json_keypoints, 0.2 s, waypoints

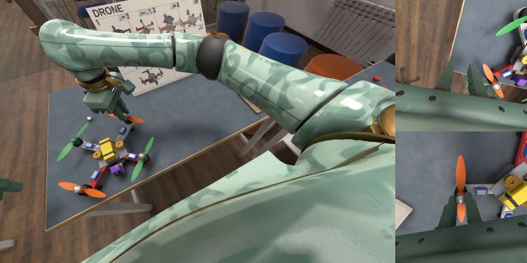R 502 57 84, 0 0 -100, -86 51 0, 17. L 376 325 121, 1 0 -100, 6 -100 0, 26. Base. Head -29 60. Camera 149 -32 435, 44 -24 -87, -48 -88 0
{"right": {"points": [501.9, 56.6, 204.4, 518.2, 47.6, 84.4, 486.3, 66.3, 84.3]}, "left": {"points": [375.1, 325.7, 241.0, 377.2, 302.4, 121.1, 374.4, 348.2, 120.9]}, "base": [0.0, 0.0, 0.000], "head": [-0.498, 1.050]}

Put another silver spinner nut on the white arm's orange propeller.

{"right": {"points": [502.6, 56.7, 203.8, 512.1, 45.0, 83.8, 493.0, 69.2, 83.9]}, "left": {"points": [375.4, 325.8, 240.8, 377.5, 302.5, 120.9, 374.7, 348.3, 120.7]}, "head": [-0.496, 1.049]}
